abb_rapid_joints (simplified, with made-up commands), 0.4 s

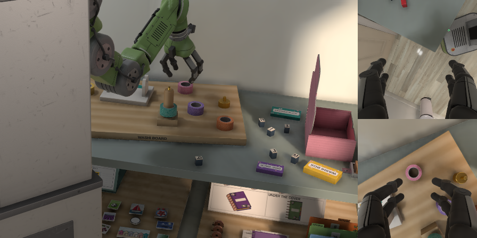R joints 64 19 19 80 42 -122 133, 323 -701 929, 14 -29 -95, -91 -42 0, 61, tips 19 -38 147, 18 38 147, -18 38 146, -18 -39 146. L joints -24 3 70 42 132 139 131, 527 -25 986, 5 -12 -99, -93 35 -9, 126, tips 18 74 147, 18 -74 147, -18 -74 147, -18 74 147. Torso joints 740. Base. Camera -1071 347 1707, 70 -53 -48, -57 -82 6
T_ROB_R: MoveAbsJ [64.3,19.4,18.8,79.6,42.2,-122.4,133.0], v10, fine, tool0;
T_ROB_R: g_MoveTo 60.5;
T_ROB_R: Set_thumb [18.6,-38.1,146.9];
T_ROB_R: Set_index [18.4,38.4,146.6];
T_ROB_R: Set_middle [-18.4,38.2,146.4];
T_ROB_R: Set_ring [-18.4,-38.6,146.2];
T_ROB_L: MoveAbsJ [-23.7,2.6,70.1,41.7,132.2,139.3,131.5], v10, fine, tool0;
T_ROB_L: g_MoveTo 126.1;
T_ROB_L: Set_thumb [18.4,74.0,146.6];
T_ROB_L: Set_index [18.4,-74.1,146.5];
T_ROB_L: Set_middle [-18.4,-74.1,146.5];
T_ROB_L: Set_ring [-18.4,74.1,146.5];
Set_torso [739.7];
Set_base [0.0,0.0,0.0];

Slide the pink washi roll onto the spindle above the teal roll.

T_ROB_R: MoveAbsJ [63.4,27.4,12.6,70.3,35.9,-110.5,125.6], v150, fine, tool0;
T_ROB_R: g_MoveTo 60.9;
T_ROB_R: Set_thumb [18.6,-38.4,146.9];
T_ROB_R: Set_index [18.4,38.7,146.6];
T_ROB_R: Set_middle [-18.4,38.5,146.5];
T_ROB_R: Set_ring [-18.4,-38.9,146.3];
T_ROB_L: MoveAbsJ [-23.7,2.5,70.3,41.7,132.1,139.4,131.4], v10, fine, tool0;
